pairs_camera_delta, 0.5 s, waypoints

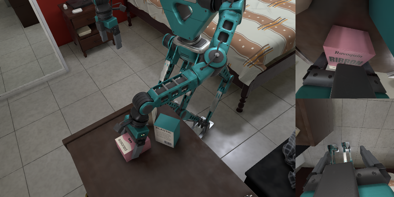R -168 -263 997, 10 67 73, -72 -46 52, 94. L -70 182 824, -27 80 54, 53 59 -61, 84. Camera 749, -10 -67 -73

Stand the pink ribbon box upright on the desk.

R: position x=+0 y=+0 z=+0 | L: position x=+0 y=-13 z=-21 rotation rx=+5.0 ry=-7.1 rz=-2.8 grip=-2
